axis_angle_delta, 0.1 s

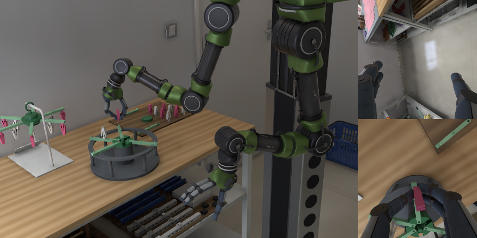R 444 -536 159, -10 2 -99, -97 22 11, 5, tips 0 -11 144, 12 11 146, -12 12 146. L 432 220 124, 71 1 -71, -71 0 -71, 126, tips 0 75 145, 12 -74 147, -12 -74 147. Base. Camera 966 1251 955, -38 -83 -41, -90 44 -5

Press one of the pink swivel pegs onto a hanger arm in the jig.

right position: 0.6 0.5 -0.7; rotation: 0.42 -0.13 0.90 1.0; gripper: 0.0; thumb: 0.0 1.5 -0.7; index: 0.0 -1.5 -0.7; middle: 0.0 -1.6 -0.7
left position: 0.0 0.0 0.0; rotation: -0.70 -0.65 -0.29 0.1
base: 0.0 0.0 0.0
